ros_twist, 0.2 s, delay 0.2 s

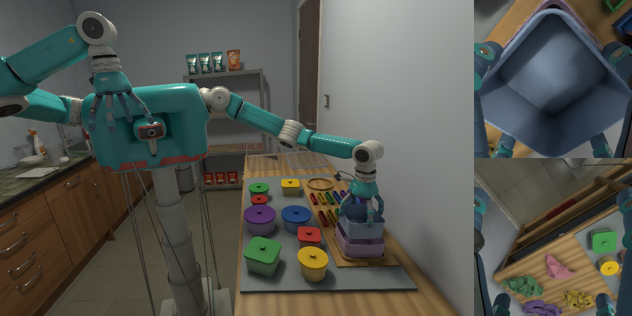R 355 0 1386, 0 0 -100, 0 100 0, 126, tips 0 -73 123, 72 0 123, 0 72 123, -72 0 123. L 380 688 1005, -1 -1 -100, -98 20 1, 109, tips 0 60 124, 61 0 124, 0 -62 124, -61 0 124. Base. Camera 1001 215 1485, -93 11 -34, 15 99 -9

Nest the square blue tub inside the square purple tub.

right_twist: {linear: {x: 0.000, y: 0.000, z: 0.000}, angular: {x: 0.00, y: 0.00, z: 0.00}}
right_gripper: {position: 0.126}
right_thumb: {thumb_x: 0.000, thumb_y: 0.000, thumb_z: 0.000}
right_index: {index_x: 0.000, index_y: 0.000, index_z: 0.000}
right_middle: {middle_x: 0.000, middle_y: 0.000, middle_z: 0.000}
right_ring: {ring_x: 0.000, ring_y: 0.000, ring_z: 0.000}
left_twist: {linear: {x: -0.002, y: 0.005, z: -0.082}, angular: {x: 0.00, y: -0.02, z: 0.00}}
left_gripper: {position: 0.094}
left_thumb: {thumb_x: 0.000, thumb_y: 0.000, thumb_z: 0.000}
left_index: {index_x: 0.000, index_y: 0.000, index_z: 0.000}
left_middle: {middle_x: -0.005, middle_y: 0.002, middle_z: 0.003}
left_ring: {ring_x: 0.000, ring_y: 0.000, ring_z: 0.000}
cmd_vel: {linear: {x: 0.000, y: 0.000}, angular: {z: 0.00}}
